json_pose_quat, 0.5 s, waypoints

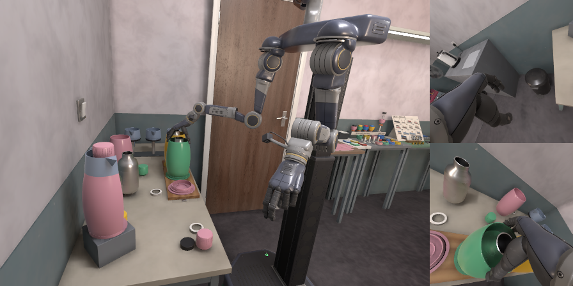R 503 -396 238, 0 -3 -100, 92 -39 1, 96, tips 14 -18 120, 21 109 123, 3 109 124, -13 104 123, -28 102 103. L 338 420 291, -1 0 -100, -78 -63 1, 58, tips 15 -10 124, 24 -84 125, 6 -84 125, -10 -40 66, -21 -39 59. Base. Camera 673 904 635, -28 -92 -29, -96 27 8
{"right": {"position": [0.503, -0.396, 0.238], "rotation": [0.014, 0.832, 0.554, -0.007], "gripper": 0.096, "thumb": [0.014, -0.018, 0.120], "index": [0.021, 0.109, 0.123], "middle": [0.003, 0.109, 0.124], "ring": [-0.013, 0.104, 0.123], "little": [-0.028, 0.102, 0.103]}, "left": {"position": [0.338, 0.420, 0.291], "rotation": [0.002, 0.902, -0.432, -0.002], "gripper": 0.058, "thumb": [0.015, -0.010, 0.124], "index": [0.024, -0.084, 0.125], "middle": [0.006, -0.084, 0.125], "ring": [-0.010, -0.040, 0.066], "little": [-0.021, -0.039, 0.059]}, "base": [0.000, 0.000, 0.000]}

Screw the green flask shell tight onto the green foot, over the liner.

{"right": {"position": [0.504, -0.398, 0.234], "rotation": [0.008, 0.990, 0.144, -0.011], "thumb": [0.013, 0.002, 0.124], "index": [0.021, 0.097, 0.126], "middle": [0.004, 0.097, 0.126], "ring": [-0.013, 0.098, 0.124], "little": [-0.028, 0.103, 0.104]}, "left": {"position": [0.339, 0.420, 0.291], "rotation": [0.003, 0.902, -0.432, -0.002], "gripper": 0.059, "index": [0.024, -0.083, 0.125], "ring": [-0.010, -0.041, 0.066], "little": [-0.021, -0.039, 0.060]}}
